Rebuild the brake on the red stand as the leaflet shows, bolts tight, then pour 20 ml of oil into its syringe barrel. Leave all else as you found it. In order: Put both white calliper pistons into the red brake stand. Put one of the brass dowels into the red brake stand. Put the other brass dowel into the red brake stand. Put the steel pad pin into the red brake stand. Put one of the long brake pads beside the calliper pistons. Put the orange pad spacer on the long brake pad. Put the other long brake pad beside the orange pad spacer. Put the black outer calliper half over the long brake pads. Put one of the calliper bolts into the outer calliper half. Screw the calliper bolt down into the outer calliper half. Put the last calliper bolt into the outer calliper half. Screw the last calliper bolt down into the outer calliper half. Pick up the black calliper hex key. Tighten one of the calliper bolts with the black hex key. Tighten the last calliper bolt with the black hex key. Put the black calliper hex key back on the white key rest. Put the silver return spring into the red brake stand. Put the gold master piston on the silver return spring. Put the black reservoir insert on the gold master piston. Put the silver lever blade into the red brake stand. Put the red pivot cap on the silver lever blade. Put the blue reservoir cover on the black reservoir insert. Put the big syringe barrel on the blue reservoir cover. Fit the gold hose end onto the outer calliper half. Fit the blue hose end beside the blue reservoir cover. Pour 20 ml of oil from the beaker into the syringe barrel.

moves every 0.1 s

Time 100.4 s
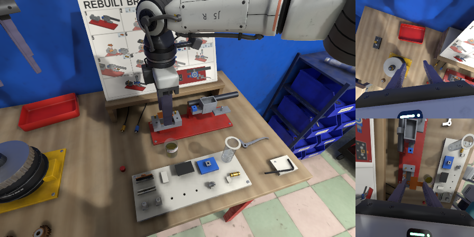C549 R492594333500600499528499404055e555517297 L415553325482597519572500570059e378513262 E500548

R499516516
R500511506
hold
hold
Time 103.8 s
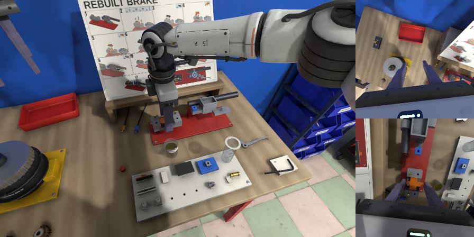C549 R492608339501600500527500404064e552524298 L415553325482597519572500570055e378513262 E500548

R500496500 L505504498500498499500
R500491500 L515510493501496499500
R500486500 L525516488502488497500
R501483500 L533521484503476494500
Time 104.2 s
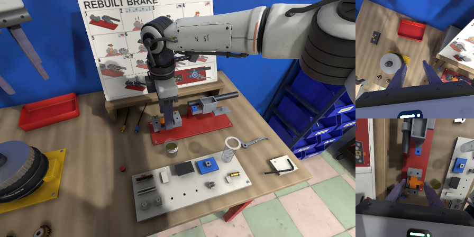C549 R492604339501600500527500404064e553522298 L421557322482597519565497576055e378513263 E500548

R503478498500497502500 L534523484503467492500
R508472494501493505500 L531521485503463491500
R515469489504486510500 L529519486504462491500e506498507
R521470484507477516500 L528520486504462491500e507497507
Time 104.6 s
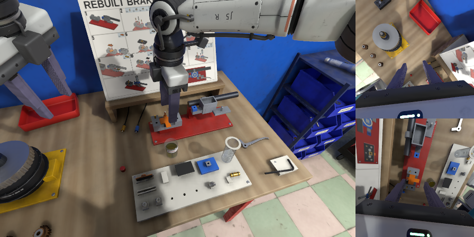C549 R494594338495600502535503406064e565515297 L434565316485598516524488596055e381513267 E500548

R526472480509472519500 L528520486503462491500e508498509
R528474478511470520500 L528520487502462492500e509499511
R529476477514471520500 L528520487502462492500e511499512
R530478477517472519500 L528520487502462492500e512499512
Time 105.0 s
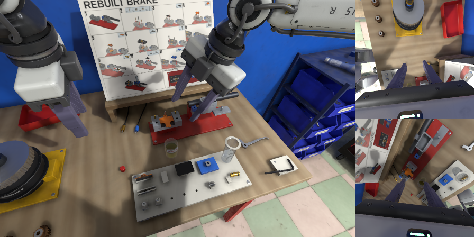C549 R507581327461591511567536435064e600517286 L447575309489599512459485590055e386512272 E500548

R530479476519473518500 L527521487502462493500
R531480476520475517500 L526522487501462493500
R529483478517481514500 L526522487501461493500
R524486481511488509500 L526522487501461494500
